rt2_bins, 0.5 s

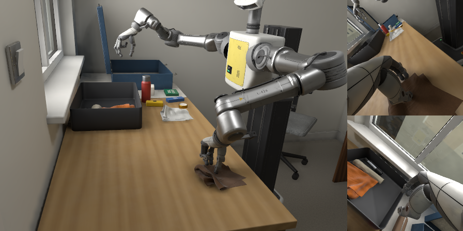R 660 -293 283, 0 0 -100, 99 10 0, 39, tips 14 23 134, 26 78 135, 7 78 135, -11 43 71. L 419 515 17, 0 0 -100, -12 99 0, 42, tips 14 -22 134, 25 -80 135, 7 -80 136, -11 -43 71. Base. Camera 794 1342 551, -24 -90 -36, -97 24 5

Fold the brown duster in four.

0 128 128 128 128 128 128 159 128 128 128 128 128 128 128 128 128 128 128 128 128 129 127 128 128 128 192 129 117 126 128 133 126 128 134 126 128 128 126 128 128 128
